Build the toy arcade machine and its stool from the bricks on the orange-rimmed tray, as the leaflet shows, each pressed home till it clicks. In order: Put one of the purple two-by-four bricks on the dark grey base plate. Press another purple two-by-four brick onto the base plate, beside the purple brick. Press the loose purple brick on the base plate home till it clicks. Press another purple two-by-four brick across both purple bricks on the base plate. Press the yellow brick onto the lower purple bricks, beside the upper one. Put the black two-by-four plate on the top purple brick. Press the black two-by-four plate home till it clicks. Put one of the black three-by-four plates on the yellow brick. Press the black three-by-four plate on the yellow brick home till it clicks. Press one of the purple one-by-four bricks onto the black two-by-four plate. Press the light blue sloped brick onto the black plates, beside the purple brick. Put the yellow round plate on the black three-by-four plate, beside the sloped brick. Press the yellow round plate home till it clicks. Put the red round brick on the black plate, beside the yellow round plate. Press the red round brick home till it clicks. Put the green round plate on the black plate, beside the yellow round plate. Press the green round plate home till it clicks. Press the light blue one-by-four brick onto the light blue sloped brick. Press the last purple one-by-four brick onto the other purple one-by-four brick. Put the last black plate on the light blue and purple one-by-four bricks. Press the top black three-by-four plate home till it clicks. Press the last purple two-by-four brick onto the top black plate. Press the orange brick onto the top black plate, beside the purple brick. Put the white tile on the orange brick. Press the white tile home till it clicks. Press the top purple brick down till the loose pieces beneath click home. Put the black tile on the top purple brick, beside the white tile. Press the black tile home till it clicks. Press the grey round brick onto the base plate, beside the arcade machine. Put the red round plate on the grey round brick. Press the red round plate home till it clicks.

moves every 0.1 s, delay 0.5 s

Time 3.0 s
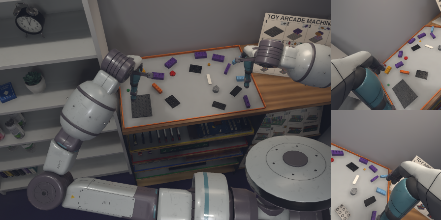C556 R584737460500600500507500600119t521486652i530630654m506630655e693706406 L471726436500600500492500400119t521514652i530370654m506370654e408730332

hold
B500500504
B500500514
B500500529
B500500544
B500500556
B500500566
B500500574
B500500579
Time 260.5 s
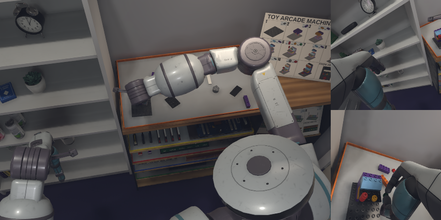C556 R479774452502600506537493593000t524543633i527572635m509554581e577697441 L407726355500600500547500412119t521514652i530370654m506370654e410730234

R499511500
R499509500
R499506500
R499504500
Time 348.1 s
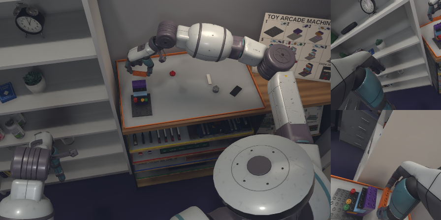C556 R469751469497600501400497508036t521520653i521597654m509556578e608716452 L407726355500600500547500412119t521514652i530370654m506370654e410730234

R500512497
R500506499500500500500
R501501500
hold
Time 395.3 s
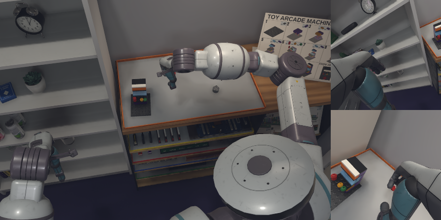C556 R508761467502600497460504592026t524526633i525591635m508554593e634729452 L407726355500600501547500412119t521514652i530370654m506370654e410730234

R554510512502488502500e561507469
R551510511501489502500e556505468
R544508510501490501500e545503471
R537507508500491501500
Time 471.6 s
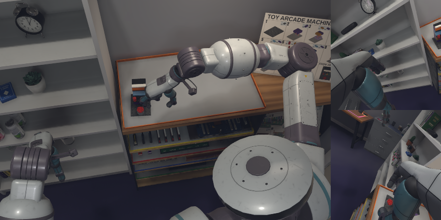C556 R493742419500600500400500494038t522518643i522599645m509554593e627712450 L408726355500600500547500412119t521514652i530370654m506370654e411730233

hold
hold
hold
hold
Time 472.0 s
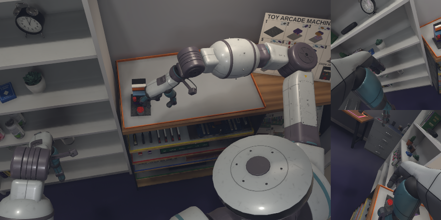C556 R493742419500600500400500494038t522518643i522599645m509554593e627712450 L407726355500600500547500412119t521514652i530370654m506370654e411730233

hold
hold
hold
hold
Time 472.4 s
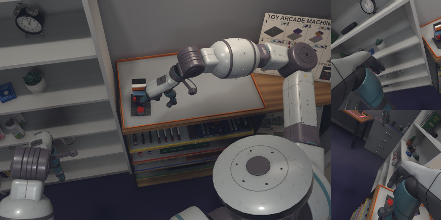C556 R493742419500600500400500494038t522518643i522599645m509554593e627712450 L407726355500600500547500412119t521514652i530370654m506370654e411730233

done
